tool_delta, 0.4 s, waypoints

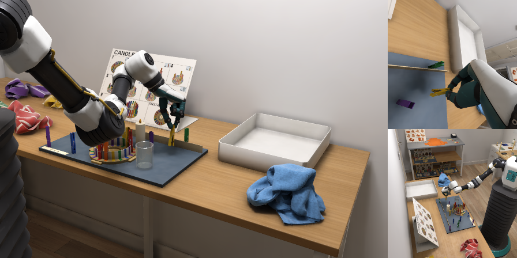R -53 463 1249, 8 96 -25, 89 4 45, 0, tips 15 39 124, 16 55 125, 7 43 66, -9 40 58, -21 40 53. Base. Camera 586, 1 36 93, 100 -3 0

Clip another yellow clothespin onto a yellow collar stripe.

R502425477482499450500t503513495i502488495m500501497r499501499l500502498 B500500500
